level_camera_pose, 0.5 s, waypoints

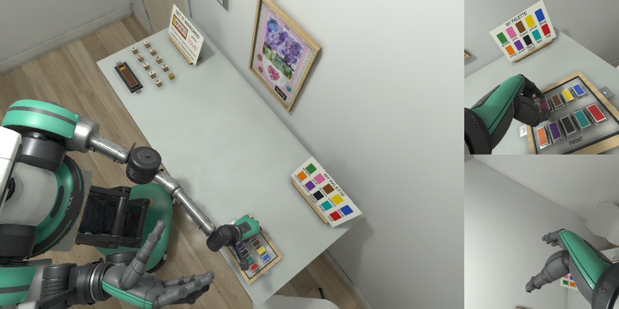R -70 446 -12, 72 -17 67, 69 13 -71, 96, tips 15 -12 123, 21 106 124, 4 106 125, -13 107 122, -28 104 102. L 101 969 34, 13 97 -19, -81 -1 -59, 15, tips 14 -25 124, 15 -65 125, 7 -45 65, -10 -43 57, -21 -41 52. Base. Camera 1004, 3 94 35, 100 -3 0
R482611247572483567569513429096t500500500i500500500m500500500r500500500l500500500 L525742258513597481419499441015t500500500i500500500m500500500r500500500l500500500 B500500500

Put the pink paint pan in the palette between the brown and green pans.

L526746258513597482420499439000t501493499i501507498r500501500l500500501
